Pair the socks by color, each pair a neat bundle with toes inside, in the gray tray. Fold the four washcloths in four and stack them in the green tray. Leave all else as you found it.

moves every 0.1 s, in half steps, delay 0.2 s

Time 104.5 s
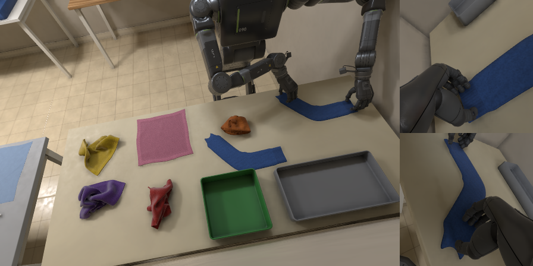C560 R594718428500600500573500432039t515520624i521574625m504574625r487575622l472577609e502670412 L670718408499600500484500599040t515480624i521426625m504426625r487426622l472423609e677629497

R498506499 L498504500
R498506499 L498504500
R500506500 L498506500
R500506500 L496506501
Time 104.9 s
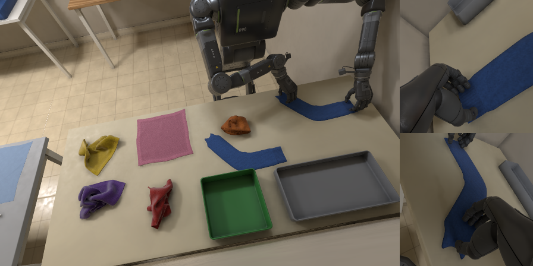C560 R594719428500600500573500432039t515520624i521574625m504574625r487575622l472577609e502670412 L670719408500600500484500599040t515480624i521426625m504426625r487426622l472423609e677629497

R498506500 L496508501m500499500
R498506500 Li501499500
hold
Rm500501501 Lm500499501
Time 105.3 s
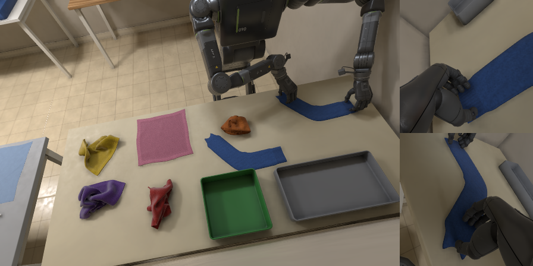C560 R594720428501600500573499432039t514520624i521574625m504574625r487575622l472577609e502671413 L670720408500600500483500599039t515480624i521426625m504426625r487426622l472423609e677629497

L498506500
hold
Rt501499501
Rt501500500r500497500l500496500 Lt501497500i500501500m501500500r500504500l500504500
R500506498t501510498i500495499m500497499r500494500l500494500 Lt501486497i500506499m500503499r500505500l500506500
R501506498t502522495i500489498m500494499 Lt502475494i499512498m500506499
R501504496t503531490i500484496m500491498 Lt503470490i499516496m500509498r500503500l500503500
R501504496t503525491i500486497m500492498r500497500l500497500 Li499514497m500508498r500504500l500503500
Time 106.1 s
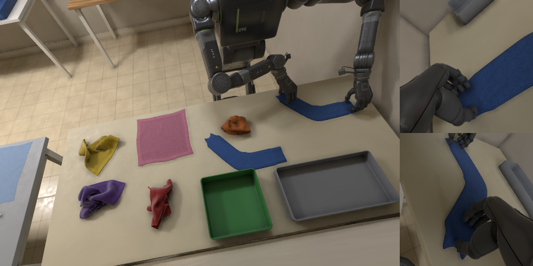C560 R594720428500600500573499432036t515522624i521573625m504573625r487571622l472573609e502671413 L670720408500600500483500599034t515476624i521428625m504427625r487429622l472427609e677629497

Ri500490498m500493499r500495500l500495500 Lt501488496i500510498m500507499r500506500l500505500
R501502498t501508497i499491498m500494500r500494500l500494500 L499504502i500510498m500506500r500505500l500505500
R501504498t501509497i499490498m500495500r500495500l501495500 Lt501489496i500511497m500506500r500505500l500505500
R501504496t501511496i499489497m500495499r500496500l501496500 Lt501487494i500513496m500506499r500505500l500505500
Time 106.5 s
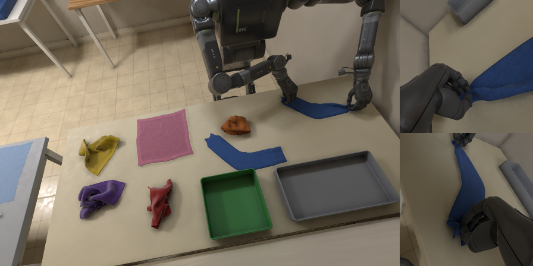C560 R595720427500600500573500432000t517547617i521561623m504563622r487566622l472568609e502671413 L670720407500600500484500599002t517454618i520439623m504437623r487434622l472432609e677630496

R501504496t501512495i500488496m500495499r500496500l500496500 L498506500t501488495i500512496r500504500l500504500
R503506495t502513494i500487496m500495499r500496500l500496500 Lt501486494i499514496m500505499r500503500l500503500
R503506495t502514494 Lt501485493m500506498r500502500l500503500
R501504496t502515493i499487495m501495498r500498500l500498500 Lt501484492i499515495r500502500
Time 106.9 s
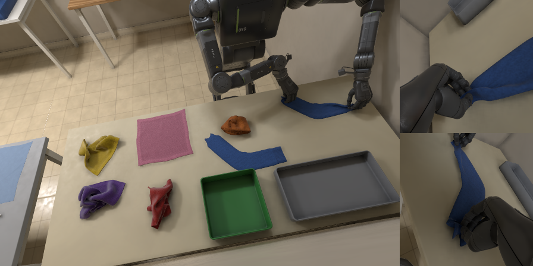C560 R595720427501600500573499432000t517547619i521560624m504559623r487560622l473562609e503671413 L670720408500600500484500599000t518454619i521439624m504441623r487441622l472438609e677630496

R500504494t502516492i499486495m501495498r500498500l500498500 Lt501483492i500516494m501506498r500502500l500502500
R502506493m500494498
R502506493 Lr500501500l500501500
R500504494t502517492i499485495r500499500l500499500 L498506500t501482491i499517494m500507497r500501500l500501500
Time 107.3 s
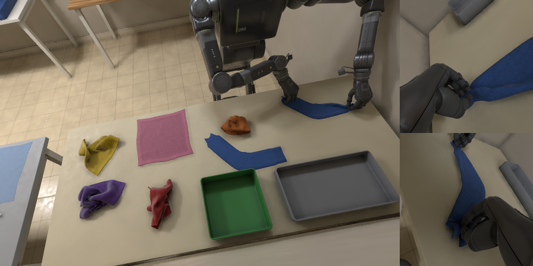C560 R596720427501600500574499432000t516547619i521559624m504558623r487557622l472559609e503671413 L670720408500600500484500599000t517454620i520440625m504442624r487443622l472441609e677630496

Rr500499500
Rt502518492m501494498r500498500l500498500 L498506500r500501500
Ri500484494 Ll500501500
Rt503519491m501493498r500498500l500498500 Lr500501500
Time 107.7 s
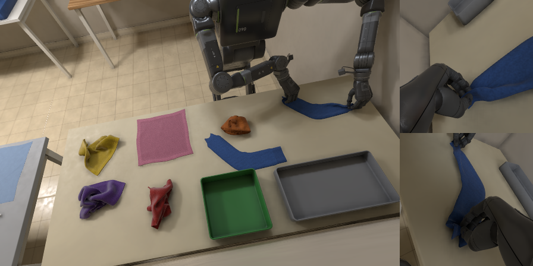C560 R597720426501600500573499432000t516546620i520559625m504556624r487555622l472557609e504670413 L670720408499600500484500599000t517454620i520440625m504443624r487445622l472443609e677630497

Ri499483493m500493497 Lt502481491i500518494
Rt502520490m500492497l500499500
Rr500499500l500499500
Ri500483493 Lt502480490i500518493m500508498r500501500l501501500
R497504497i500482493r500499500 L498504500
R497486497e501506504 L496486499t501479490i499519493r500501500l500502500
R495464495r500499500l500499500e500510506 L495464497r500501500
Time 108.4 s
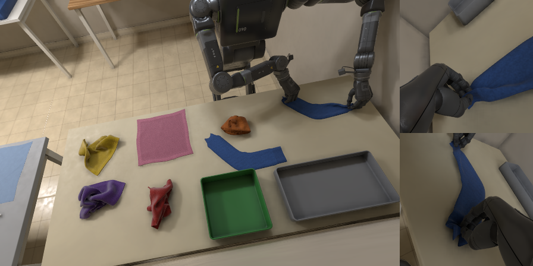C560 R597720426501600500573499432000t516547621i520558625m504556625r487553622l472554609e504670413 L670720408500600499484500599000t517454621i521440626m504443624r487446622l472444609e677629497

R494438493t503521489m501492496e501498498 L495436495t501478489i499520492m501508496r500502500l500502500
R492422494 L492420494
R492418494e511462477 L490416492
R491424490e510454473 L489426490
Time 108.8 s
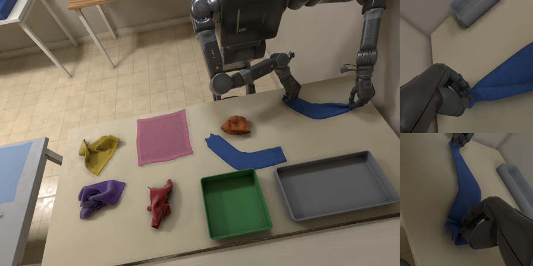C560 R596714425500600500573500432000t516547621i521558625m504555625r487552622l472554609e503671413 L669714407500600500483499599000t518454621i521440626m503444625r487448622l472446609e677627499

R486436485e502460475 L486438487m501509496
R479446483 L481448480
R467454475 L467454473
R457454467 L454454466
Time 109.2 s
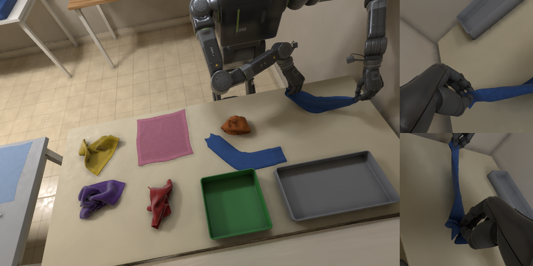C560 R595699423500600500573500432000t516547621i521558625m504556625r487551622l472553609e504663408 L668699405500600500484500599000t517454621i524441626m504444625r487449622l473447609e677624502

R444458458500502502500 L442454459
R437460454 L437458454
R429462448 L429460448
R425464447 L424464445
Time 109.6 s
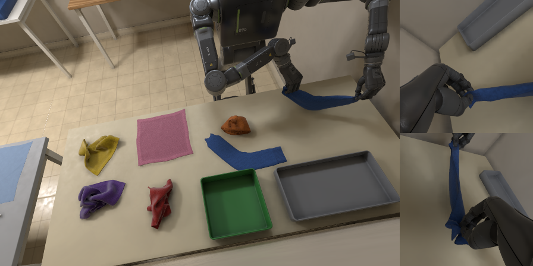C560 R587690417500600500573500432000t516547621i521558625m504556625r487551622l472553609e496659404 L660690399500600500484500599000t517454621i524441626m504444625r487449622l473447609e677626497

R421468446 L418468444
R418472444 L418472444
R420478444 L418476444e481520416
R422482445 L421480446
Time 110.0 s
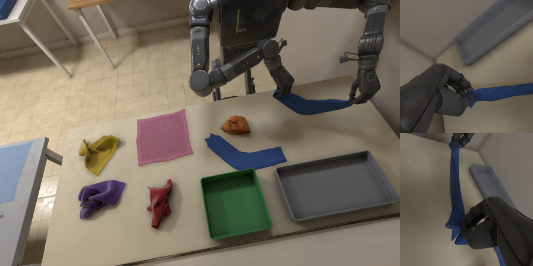C560 R572683406500600500573500432000t516547621i521558625m504556625r487551622l472553609e480655402 L645683388500600501484499599000t517454621i524441626m504444625r487449622l473447609e676632483

R425488447 L423488447
R428494450500502502500 L428494450
R425498448 L427496448
R425498448 L425496447
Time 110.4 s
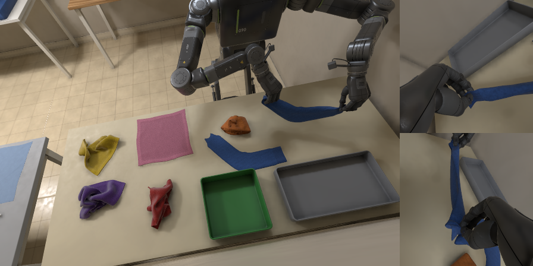C560 R557679395500600500573500432000t516547621i521558625m504556625r487551622l472553609e463652403 L630679377500600501484499599000t517454621i524441626m504444625r487449622l473447609e671636465

R420498444 L420498444
R415500441 L413498441498500499500e440506416
R413500439 L413498439
R413500439 L413498439
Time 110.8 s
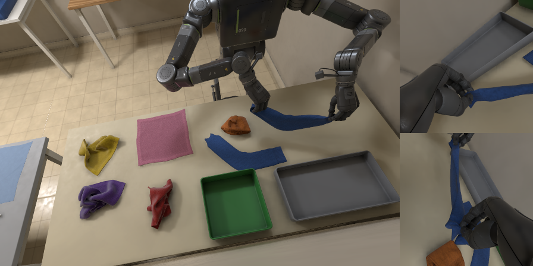C560 R542679384499600500572501431000t516547621i521558625m504556625r487551622l472553609e448649408 L615679365499600501484499599000t517454621i524441626m504444625r487449622l473447609e662640449

R412500437 L412500437
R412500437 L413500439
R415500439 L413500439
R420500442 L417498440e414492443
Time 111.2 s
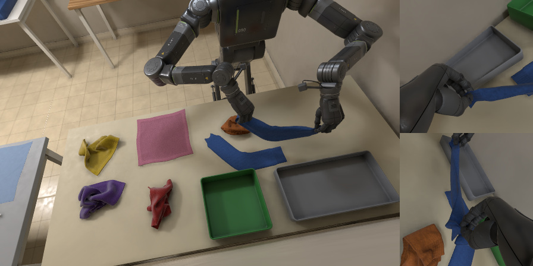C560 R525679371499600500572501431000t516547621i521558625m504556625r487551622l472553609e435646416 L597679353500600500484500599000t517454621i524441626m504444625r487449622l473447609e648641433

R424500445 L422500443e416488451
R427500446 L429500446
R434500450 L435502452
R441500455 L442500457
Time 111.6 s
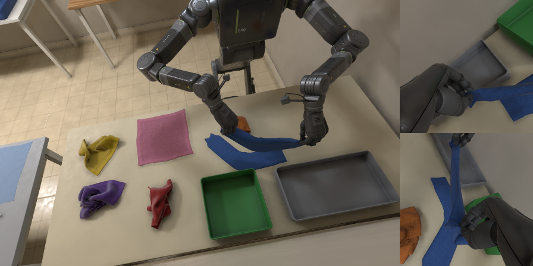C560 R508680358499600501572501431000t516547621i521558625m504556625r487551622l472553609e429643421 L580680340500600501484499599000t517454621i524441626m504444625r487449622l473447609e631639421

R452502463 L450500463
R459502467 L459502467
R469502475 L471502474
R479504483 L481504482
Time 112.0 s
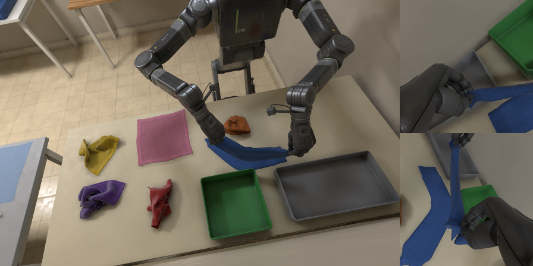C560 R495681349499600501572501431000t516547621i521558625m504556625r487551622l472553609e427642422 L568681330500600501484499599000t517454621i524441626m504444625r487449622l473447609e615638415

R491516490 L489516488
R499532494 L496534493
R501546496 L501546498
R501548498 L502548500
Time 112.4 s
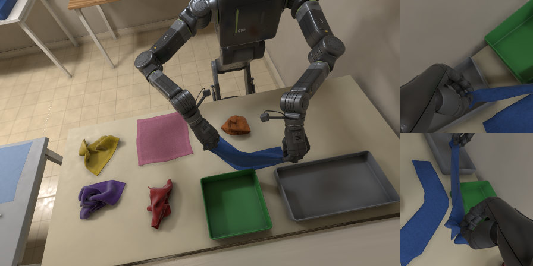C560 R490683344499600500572501431000t516547621i521558625m504556625r487551622l472553609e427643422 L562682325500600500484500599000t517454621i524441626m504444625r487449622l473447609e607638414

R500532500 L500532500
hold
R501498504
hold
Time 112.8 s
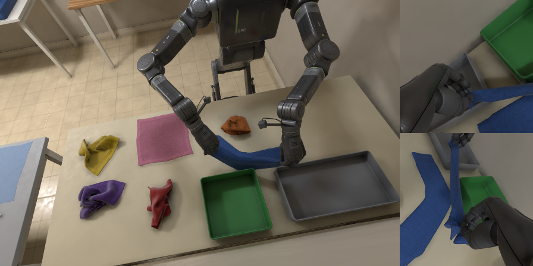C560 R490692343499600501572501431000t516547621i521558625m504556625r487551622l472553609e428646423 L562692325500600500484500599000t517454621i524441626m504444625r487449622l473447609e604642414

L503498503
hold
hold
R504496501 L505498505
R505496503
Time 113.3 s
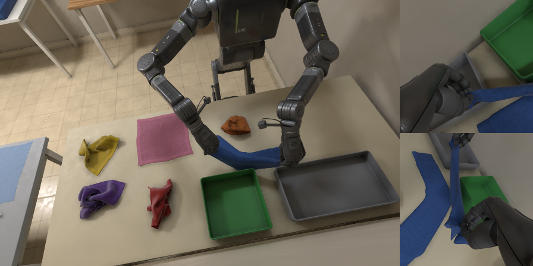C560 R490692343499600500572501431000t516547621i521558625m504556625r487551622l472553609e428646423 L562692325500600500484500599000t517454621i524441626m504444625r487449622l473447609e604642414

L505498505
hold
hold
hold
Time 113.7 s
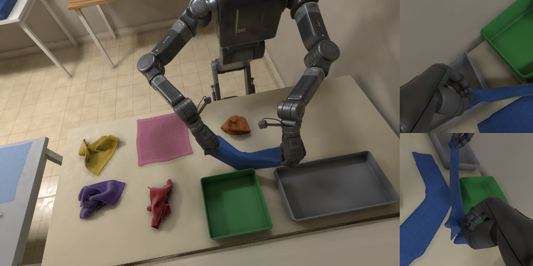C560 R490692343499600500572501431000t516547621i521558625m504556625r487551622l472553609e428646423 L563692325500600500484500599000t517454621i524441626m504444625r487449622l473447609e605642414

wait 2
R501500496 L499502494
R500506492 L497506486
R502518500e503502497 L499518494
R503530514 L503528512
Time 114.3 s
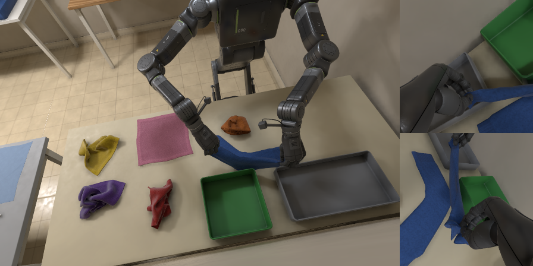C560 R490692343499600500572501431000t516547621i521558625m504556625r487551622l472553609e428646422 L562692324500600500484500599000t517454621i524441626m504444625r487449622l473447609e604642414

R509538527 L509540529e527522508
R511542536 L511544536
R512542538 L512544540
R510540539 L512540540
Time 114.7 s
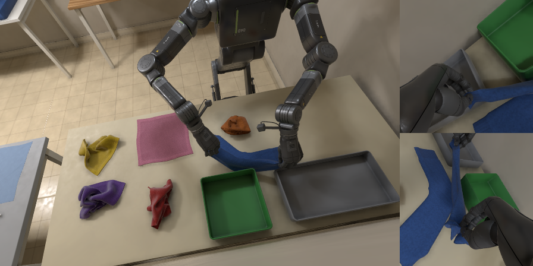C560 R491699345499600500572501431000t516547621i521558625m504556625r487551622l472553609e428648423 L563699326500600500484500599000t517454621i524441626m504444625r487449622l473447609e605645415

R512538538 L512536538
R512536538 L511536536
R511534536 L511534536
R509532535 L511532534
